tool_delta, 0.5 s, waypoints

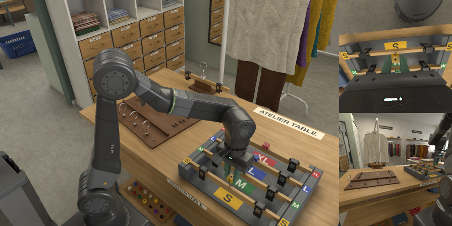R 173 700 579, 0 100 0, -71 0 70, 21. Base. Camera 834, -3 59 80, 100 5 0

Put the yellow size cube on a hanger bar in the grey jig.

R500501510500500499479 B500500500
